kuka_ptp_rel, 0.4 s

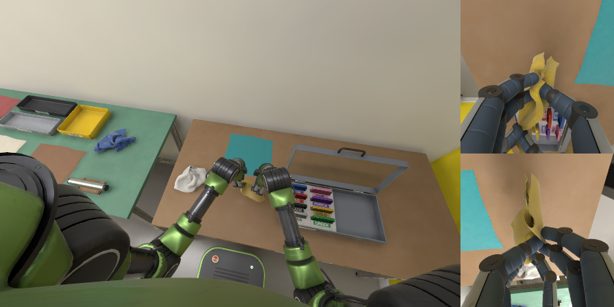R joints -25 -8 117 -7 -70 -150, 430 -37 1049, -5 21 -98, -100 0 5, 0, tips 0 -1 143, 12 13 144, -12 6 149. L joints -24 -7 109 -1 -62 -158, 452 28 1018, -4 -22 -97, 99 -11 -1, 0, tips 0 6 146, 12 -6 147, -12 -6 148. Torso joints 833. Base. Camera 100 13 1825, 52 10 -85, 19 -98 0

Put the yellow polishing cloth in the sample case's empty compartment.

L: PTP_REL {A1 -0.07, A2 -0.89, A3 4.14, A4 -1.78, A5 -4.55, A6 3.07}
